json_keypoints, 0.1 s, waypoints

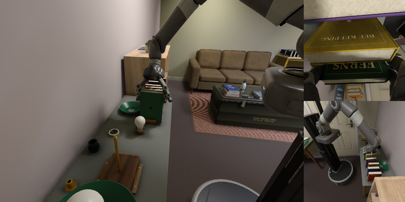R 615 72 167, -18 43 -88, -94 -33 3, 120, tips 0 -72 176, 30 69 178, 0 72 178, -30 104 172. Base. Camera 248 660 510, 47 -75 -46, -85 -53 2
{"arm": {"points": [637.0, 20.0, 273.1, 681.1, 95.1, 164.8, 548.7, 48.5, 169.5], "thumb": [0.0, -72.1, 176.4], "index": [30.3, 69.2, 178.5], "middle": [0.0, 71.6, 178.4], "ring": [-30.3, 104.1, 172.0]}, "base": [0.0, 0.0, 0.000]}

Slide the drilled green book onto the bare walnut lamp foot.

{"arm": {"points": [621.2, 41.1, 357.2, 662.2, 114.6, 251.0, 547.2, 63.9, 246.0], "thumb": [0.0, -40.6, 177.0], "index": [30.3, 41.5, 178.5], "middle": [0.0, 40.8, 178.5], "ring": [-30.3, 99.3, 174.9]}, "base": [0.7, 0.0, -0.001]}
